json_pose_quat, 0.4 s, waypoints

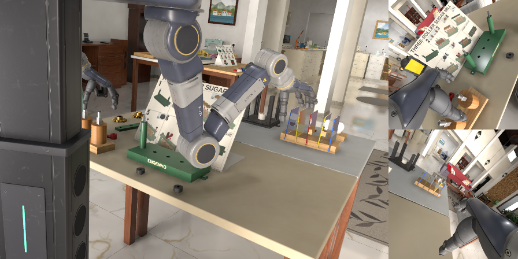R 381 -579 244, 22 -26 -94, 67 -66 34, 96, tips 15 -12 123, 21 106 124, 4 106 125, -13 107 122, -28 104 102. L 469 82 166, 0 0 -100, -51 86 0, 88, tips 15 5 125, 24 -98 125, 6 -98 126, -10 -40 66, -21 -39 60. Base. Camera -686 -309 479, 95 4 -30, 7 -99 10
{"right": {"position": [0.381, -0.579, 0.244], "rotation": [0.166, 0.910, 0.378, 0.052], "gripper": 0.096, "thumb": [0.015, -0.012, 0.123], "index": [0.021, 0.106, 0.124], "middle": [0.004, 0.106, 0.125], "ring": [-0.013, 0.107, 0.122], "little": [-0.028, 0.104, 0.102]}, "left": {"position": [0.469, 0.082, 0.166], "rotation": [0.002, -0.263, 0.965, 0.000], "gripper": 0.088, "thumb": [0.015, 0.005, 0.125], "index": [0.024, -0.098, 0.125], "middle": [0.006, -0.098, 0.126], "ring": [-0.010, -0.040, 0.066], "little": [-0.021, -0.039, 0.060]}, "base": [0.000, 0.000, 0.000]}

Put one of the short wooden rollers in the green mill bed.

{"left": {"position": [0.470, 0.083, 0.147], "rotation": [0.001, -0.263, 0.965, 0.001], "gripper": 0.070, "thumb": [0.015, -0.005, 0.125], "index": [0.024, -0.090, 0.126], "middle": [0.006, -0.091, 0.126]}}
